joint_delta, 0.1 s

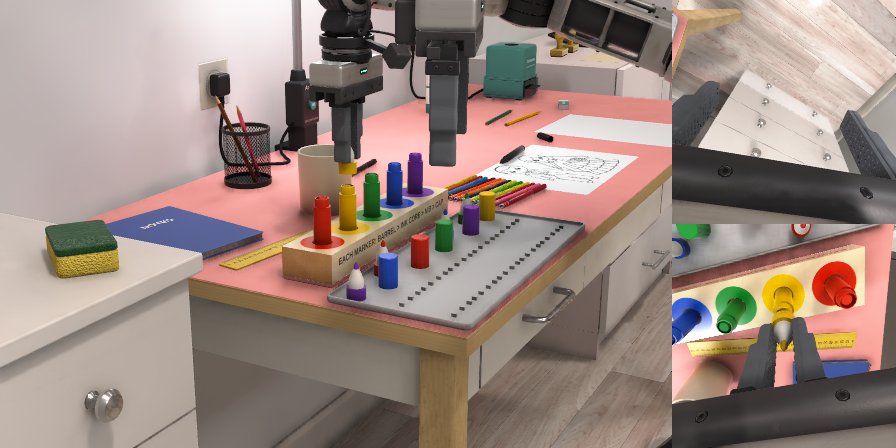R joints 110 19 -103 64 -71 92 -117, 544 -112 899, 0 0 -100, 33 94 0, 16. L joints -15 130 34 98 131 -97 28, 376 322 1022, 0 0 -100, 0 100 0, 110. Torso joints 241. Base. Camera 306 1178 1212, 18 -94 -30, -98 -19 -1

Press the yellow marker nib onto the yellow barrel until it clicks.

R487505496510492486504493 L500500500500500500500500 B500500500
